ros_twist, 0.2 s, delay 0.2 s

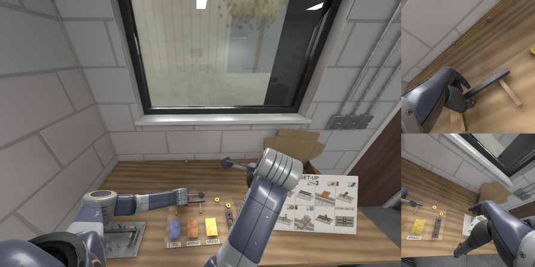R 466 -38 399, 0 0 -100, 100 0 0, 96, tips 15 -12 123, 21 106 124, 4 106 125, -13 107 122, -28 104 102. L 560 269 36, 0 0 -100, -93 -38 0, 15, tips 15 -26 124, 15 -68 126, 6 -43 74, -10 -41 66, -21 -39 60. Base. Camera 120 31 803, 82 27 -51, 31 -95 0

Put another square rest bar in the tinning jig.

right_twist: {linear: {x: 0.000, y: 0.000, z: 0.000}, angular: {x: 0.00, y: 0.00, z: 0.00}}
right_gripper: {position: 0.096}
right_thumb: {thumb_x: 0.000, thumb_y: 0.000, thumb_z: 0.000}
right_index: {index_x: 0.000, index_y: 0.000, index_z: 0.000}
right_middle: {middle_x: 0.000, middle_y: 0.000, middle_z: 0.000}
right_ring: {ring_x: 0.000, ring_y: 0.000, ring_z: 0.000}
right_little: {little_x: 0.000, little_y: 0.000, little_z: 0.000}
left_twist: {linear: {x: -0.002, y: -0.001, z: 0.000}, angular: {x: 0.00, y: 0.00, z: 0.00}}
left_gripper: {position: 0.015}
left_thumb: {thumb_x: 0.000, thumb_y: 0.000, thumb_z: 0.000}
left_index: {index_x: 0.000, index_y: 0.000, index_z: 0.000}
left_middle: {middle_x: 0.000, middle_y: 0.000, middle_z: 0.000}
left_ring: {ring_x: 0.000, ring_y: 0.000, ring_z: 0.000}
left_little: {little_x: 0.000, little_y: 0.000, little_z: 0.000}
cmd_vel: {linear: {x: 0.000, y: 0.000}, angular: {z: 0.00}}
